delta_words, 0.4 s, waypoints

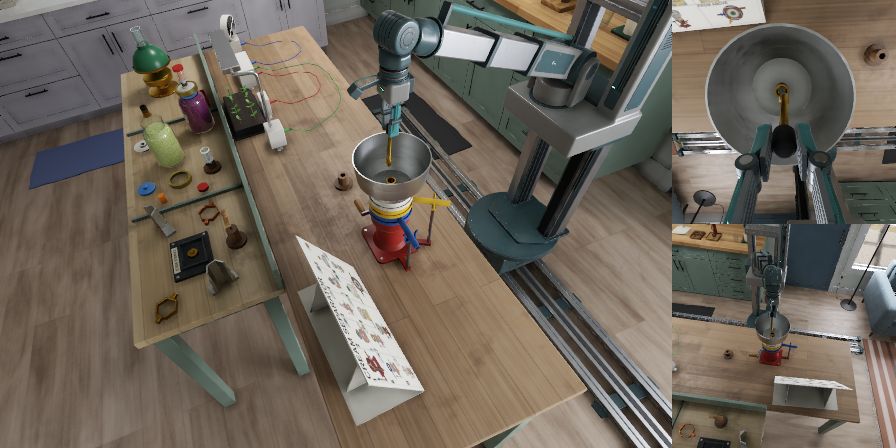R 77 612 800, -4 100 -2, -36 1 93, 21. Camera 1071, -7 77 63, 100 9 0

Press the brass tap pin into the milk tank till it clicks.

R right 4 down 43 near 5 tipaway 1 tipright 2 close 21
